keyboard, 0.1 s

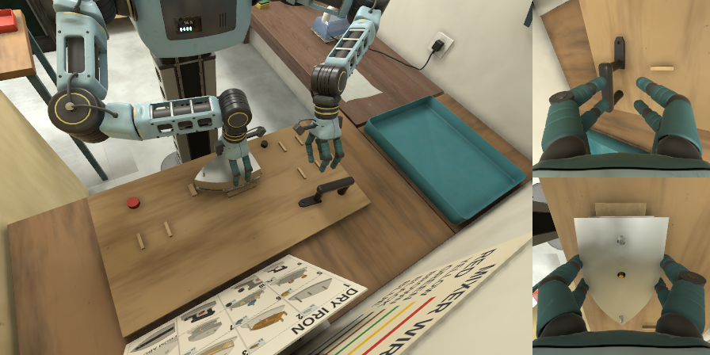R -17 637 449, 0 100 1, 50 1 -87, 93, tips 19 -54 131, 19 55 132, -19 54 132, -19 -54 132. L 232 574 441, 16 90 -41, -33 44 84, 38, tips 19 27 131, 19 -27 131, -19 -27 131, -19 27 131. Base. Camera 1507, 11 83 54, 99 -13 0

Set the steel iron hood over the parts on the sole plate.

R> f2 x15 L> x1
